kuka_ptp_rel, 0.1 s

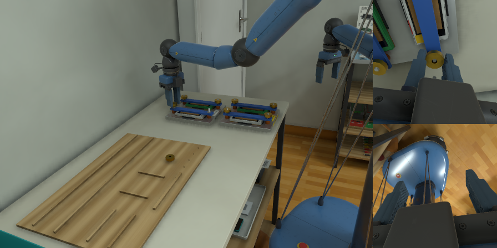R joints 16 -29 137 0 -108 -1, 243 -262 81, 0 0 -100, -26 -97 0, 94. L joints 12 35 60 0 -94 165, 624 334 65, 0 0 -100, 4 100 0, 29. Torso joints 713. Base. Camera -324 1152 567, 66 -61 -44, -70 -71 -6

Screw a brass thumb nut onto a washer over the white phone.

L: PTP_REL {A1 0.03, A2 0.08, A3 -0.10, A4 0.06, A5 0.01, A6 -3.52}
L: GRIP(18.2)
